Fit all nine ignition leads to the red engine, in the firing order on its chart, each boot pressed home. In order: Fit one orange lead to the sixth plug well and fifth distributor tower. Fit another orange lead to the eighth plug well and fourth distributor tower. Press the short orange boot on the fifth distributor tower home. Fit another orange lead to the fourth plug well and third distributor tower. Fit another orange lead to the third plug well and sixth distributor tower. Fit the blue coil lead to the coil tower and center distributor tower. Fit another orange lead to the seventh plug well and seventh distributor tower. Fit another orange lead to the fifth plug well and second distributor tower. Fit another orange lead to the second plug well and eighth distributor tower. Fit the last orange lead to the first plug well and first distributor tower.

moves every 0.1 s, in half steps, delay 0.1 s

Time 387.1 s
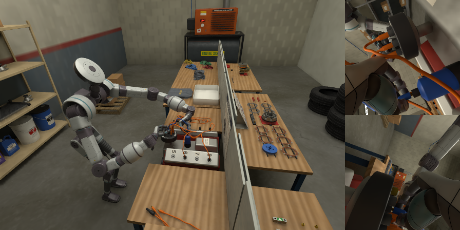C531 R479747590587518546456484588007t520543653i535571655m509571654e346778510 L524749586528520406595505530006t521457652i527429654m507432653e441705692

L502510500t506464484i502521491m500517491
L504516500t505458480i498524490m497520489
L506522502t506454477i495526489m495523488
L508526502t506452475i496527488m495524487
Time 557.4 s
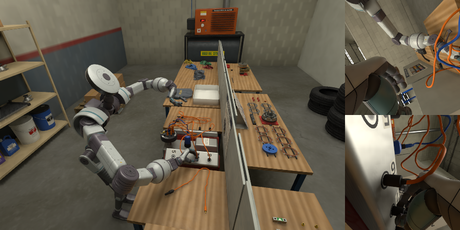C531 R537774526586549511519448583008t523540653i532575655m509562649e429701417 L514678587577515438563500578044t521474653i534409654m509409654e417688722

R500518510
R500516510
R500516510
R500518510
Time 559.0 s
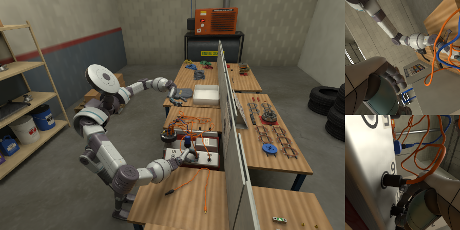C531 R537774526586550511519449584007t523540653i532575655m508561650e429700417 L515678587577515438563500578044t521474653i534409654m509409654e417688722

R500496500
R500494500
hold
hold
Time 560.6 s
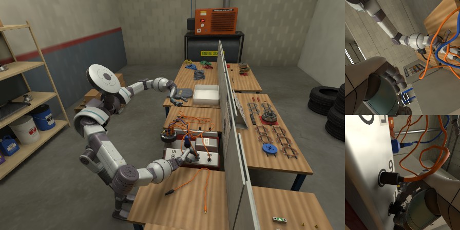C531 R538773525586549511519448583004t527542653i538576656m508556649e429701416 L515678587577515438563500578044t521474653i534409654m509409654e417688722

Rt503552473i490467486m498487492
hold
hold
hold
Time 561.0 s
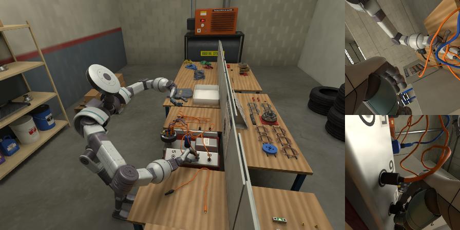C531 R537773525586550511519449584004t527542653i534576657m508556650e429700416 L515678587577515438563500578044t521474653i534409654m509409654e417688722

hold
hold
hold
hold
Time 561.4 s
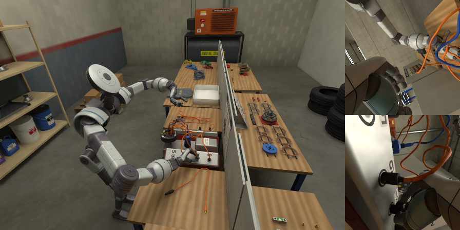C531 R537773525586550511519449584004t527543653i534576657m508556650e429700416 L515678587577515438563500578044t521474653i534409654m509409654e417688722

hold
hold
hold
hold
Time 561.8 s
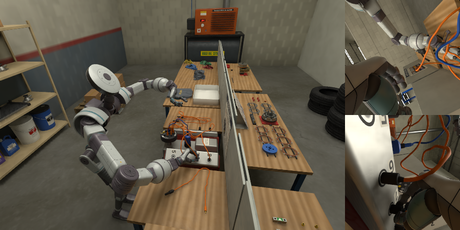C531 R537773525586550511519449584004t527543653i534576657m508556650e429700416 L515678587577515438563500578044t521474653i534409654m509409654e417688722

hold
R496502506t502550475i495470488
R492502506t499534486i497479492m500499498
R478498505t496505497i498498497m501518503e496494496
R458494501t494489500i497510499m501521503e486488486
R444484496t494486500i498509498m501526504
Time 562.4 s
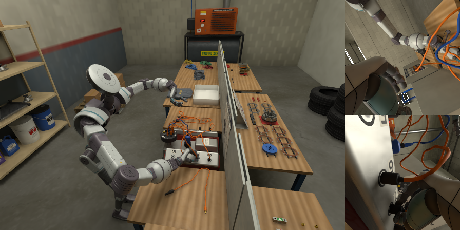C531 R537773525586550511519448584010t524542653i535579656m509565652e428699415 L516678587577515438563500578044t521474653i534409654m509409654e417688722

R441478484t497486500i498508498m499521501
R455474464t499494500i499502499m499511501
R466478449t501500500m499502500e449478462
R472470439t501502500m500496500e443474460
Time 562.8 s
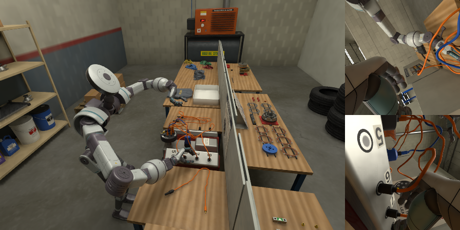C531 R526768520586550511519449584039t520529653i533586654m509589654e418696408 L514678588577515438563500578044t521474653i534409654m509409654e417688722

R472460435t501503500i500502501m501500500e435468456
R466448431496498504500t500501500i500500501m500499500e424458451
R466432429492494506500t500499500m500499500e418446453
R474438443484488513500t500499500e433438464
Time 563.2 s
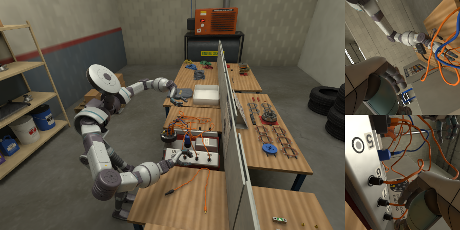C531 R519759506585551511519451585035t521531653i534587655m509587654e403687398 L515678587577515438563500578044t521474653i534409654m509409654e417688722

R485452461477484521500e463430479
R493460476475482523500e486428492
R495464480475482525500
R493468480475480527500
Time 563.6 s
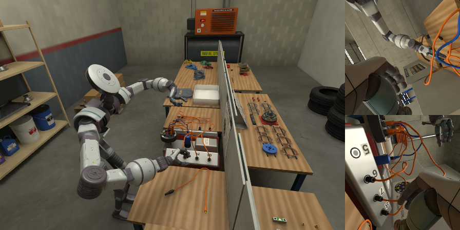C531 R516750499578562511515465592035t521530653i534586655m509586654e398676395 L515678587577515438563500578044t521474653i534409654m509409654e417688722

R491472478477480527500
R487482472477480527500
R487490468477480527500
R487494468479478527500
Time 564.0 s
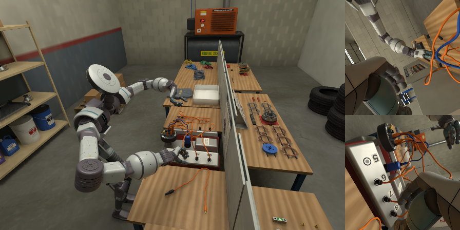C531 R512745493562578509504485599035t521530653i534586655m509586654e398665396 L515678587577515438563500578044t521474653i534409654m509409654e417688722

R487496468481478529500
R485496465483478529500
R485498465483478529500
R485498467483476529500
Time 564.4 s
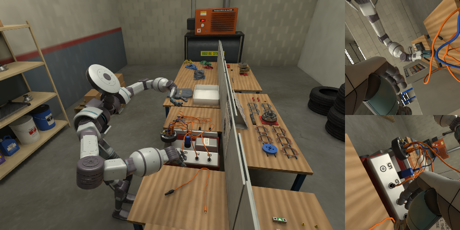C531 R508745485545589507489498599035t521530653i534586655m509586654e401662397 L515678587577515438563500578044t521474653i534409654m509409654e417688722

R487498468485476530500
R489504470487476530500
R491514474487476532500
R495524480489476532500
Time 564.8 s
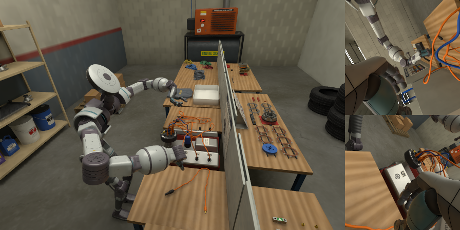C531 R503746478525597504472503596035t521530653i534586655m509586654e410660402 L515678587577515438563500578044t521474653i534409654m509409654e417688722

R497532482491476532500
R497538484493474530500
R496542486493474530500
R498556486493476528500e572522548
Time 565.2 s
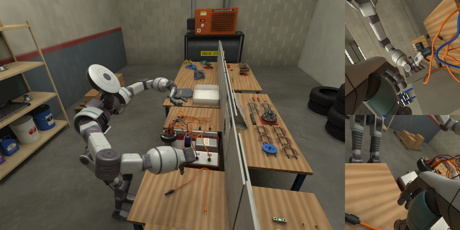C531 R501753474503600501454501589035t521530653i534586655m509586654e423662409 L515678587577515438563500578044t521474653i534409654m509409654e417688722

R498572490495480526500e568532548
R498578494497488516500e551538536
R500570498e525530519
R500542500e512518508
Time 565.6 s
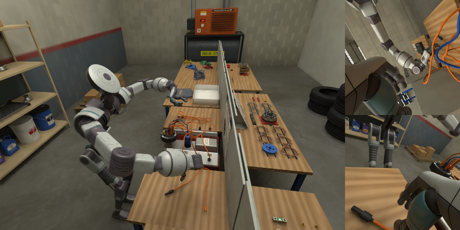C531 R500765472489599499444495583035t521530653i534586655m509586654e432668416 L515678587577515438563500578044t521474653i534409654m509409654e417688722

Re506506504
hold
hold
R483514483500502500500
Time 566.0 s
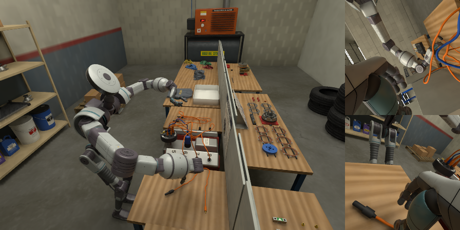C531 R500771472489599498444495583035t521530653i534586655m509586654e433670417 L515678587577515438563500578044t521474653i534409654m509409654e417688722

R463526467500506500500
R450536454500510500500
R448536452500512500500
R457536463500508500500
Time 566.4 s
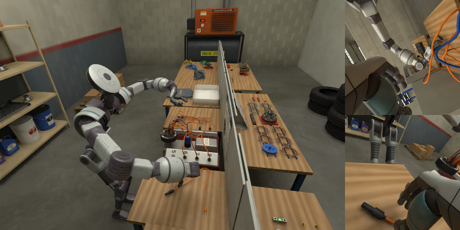C531 R492776465489599498448496586035t521530653i534586655m509586654e424672410 L515678587577515438563500578044t521474653i534409654m509409654e417688722

R473530477500504500500
R486522488500502500500
R492520494
R496520498
